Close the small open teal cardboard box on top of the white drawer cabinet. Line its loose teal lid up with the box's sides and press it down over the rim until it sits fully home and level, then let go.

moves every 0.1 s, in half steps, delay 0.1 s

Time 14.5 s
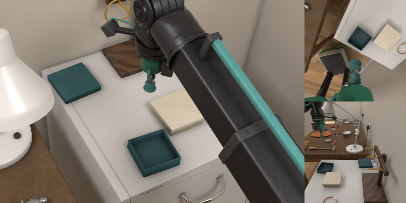C547 R509671421500600500526500597040e522629401

hold
R496502505
R491504512500502500500
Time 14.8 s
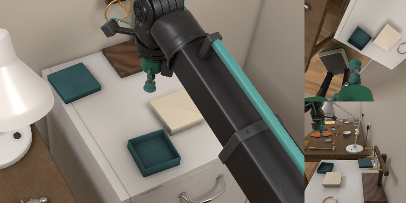C547 R509671421500600500526500597040e522629401

R481512524500504500500
R470518540500508500500
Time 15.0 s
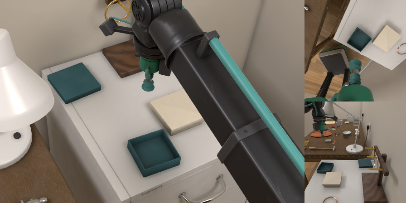C547 R508672423500600500527500596040e521629402

R456528557500512500500
R446536572500516500500
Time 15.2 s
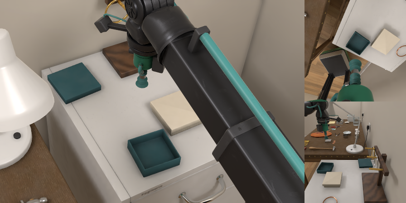C547 R505674428500600500530500595040e518631406

R438540578500520500500
R436544582500524500500
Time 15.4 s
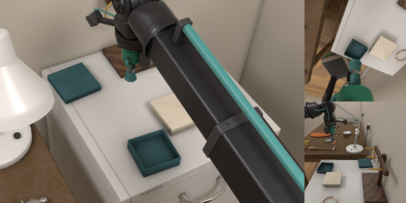C547 R498678436500600500536500593040e513634413

R438548581500526500500
R439550580500526500500
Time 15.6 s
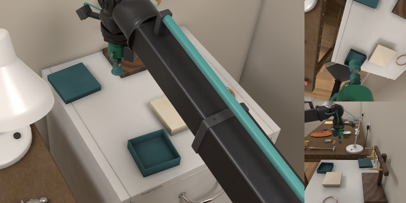C547 R492683445500600500544500590040e506637422

R441550579500526500500
R439554580501524502500
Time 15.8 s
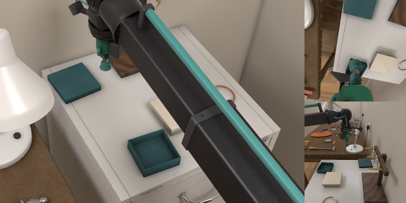C547 R485689453500600499553500585040e500642430

R442556576501522502500
R444558575500520500500
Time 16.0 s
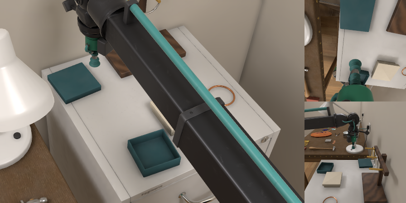C547 R479694462500600500560500580040e494647439

R451552564502514499500
R459544553502508499500
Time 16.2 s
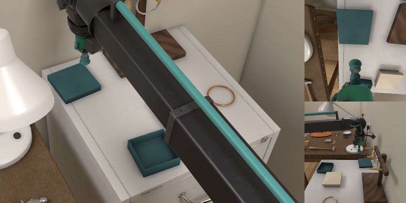C547 R474699468500600499565500576040e488653447

R470532540
R481520527
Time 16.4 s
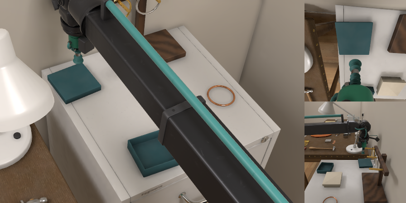C547 R469705475501600500567500574040e483657453

R491510512
hold
